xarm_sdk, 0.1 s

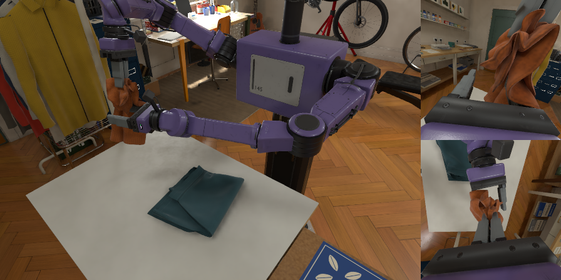R 543 -277 1249, 24 9 -97, 91 34 25, 8. L 573 -282 1158, 35 -94 0, -94 -35 0, 66. Base. Camera 904 400 1567, -58 -54 -60, -65 76 -5
right.set_servo_cartesian([543.1, -276.9, 1249.3, 165.4, -0.1, 110.3])
right.set_gripper_position(74)
left.set_servo_cartesian([573.0, -282.1, 1158.3, -82.1, -89.9, -167.7])
left.set_gripper_position(596)
base.move(0.0, 0.0, 0.0)

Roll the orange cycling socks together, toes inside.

right.set_servo_cartesian([538.3, -281.1, 1261.7, 158.3, 0.0, 110.3])
right.set_gripper_position(40)
left.set_servo_cartesian([572.8, -282.2, 1158.3, -83.4, -89.9, -166.3])
